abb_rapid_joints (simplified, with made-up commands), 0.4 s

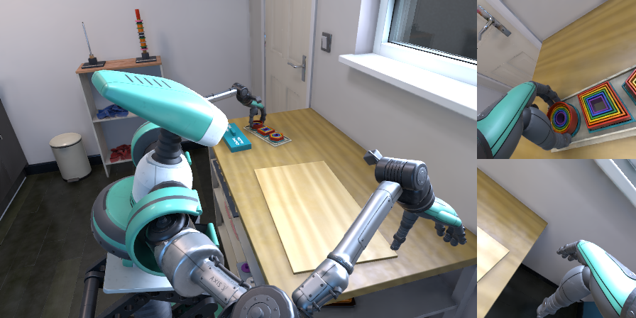R joints 121 71 -80 98 -99 80 -152, 591 -349 194, 0 0 -100, 100 -1 0, 96, tips 15 -12 123, 21 106 124, 4 106 125, -13 107 122, -28 104 102. L joints 109 79 -91 56 82 -55 8, 561 702 38, -2 4 -100, -87 -49 0, 59, tips 15 -7 125, 23 -81 126, 6 -81 126, -10 -41 64, -22 -40 58. Torso joints 130. Base. Camera 115 -746 696, 20 84 -50, 97 -25 -5
T_ROB_R: MoveAbsJ [121.2,70.6,-80.4,97.9,-99.0,79.8,-152.0], v10, fine, tool0;
T_ROB_R: g_MoveTo 96.0;
T_ROB_R: Set_thumb [14.9,-12.0,123.1];
T_ROB_R: Set_index [21.1,105.6,124.2];
T_ROB_R: Set_middle [3.9,106.3,125.3];
T_ROB_R: Set_ring [-12.5,106.7,121.6];
T_ROB_R: Set_little [-28.1,104.4,102.2];
T_ROB_L: MoveAbsJ [108.9,78.8,-91.0,56.2,82.1,-55.1,8.2], v10, fine, tool0;
T_ROB_L: g_MoveTo 59.0;
T_ROB_L: Set_thumb [15.2,-7.4,124.6];
T_ROB_L: Set_index [23.3,-81.4,125.7];
T_ROB_L: Set_middle [6.2,-81.4,125.6];
T_ROB_L: Set_ring [-9.5,-40.8,64.0];
T_ROB_L: Set_little [-21.7,-39.8,57.7];
Set_torso [130.2];
Set_base [0.0,0.0,0.0];

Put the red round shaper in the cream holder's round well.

T_ROB_L: MoveAbsJ [107.5,78.7,-91.2,56.0,82.6,-53.7,8.3], v30, fine, tool0;
T_ROB_L: g_MoveTo 55.7;
T_ROB_L: Set_thumb [15.1,-10.0,124.7];
T_ROB_L: Set_index [23.2,-81.0,125.7];
T_ROB_L: Set_middle [6.2,-80.0,125.5];
T_ROB_L: Set_ring [-9.5,-40.4,64.4];
T_ROB_L: Set_little [-21.5,-39.3,58.1];
